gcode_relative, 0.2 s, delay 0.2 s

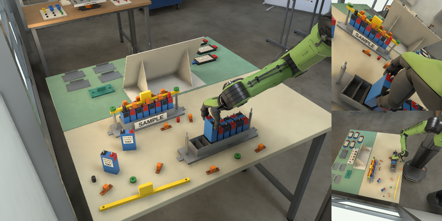R 300 -425 143, -1 -5 -100, 17 -98 4, 50, tips 15 15 124, 24 79 125, 6 80 125, -10 43 56. Base. Camera 686 395 879, -20 -77 -60, -96 27 -4

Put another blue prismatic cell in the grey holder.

G91 G1 X-0.7 Y-0.1 Z-5.2 A0.2 B-0.1 C0.0 S35.5
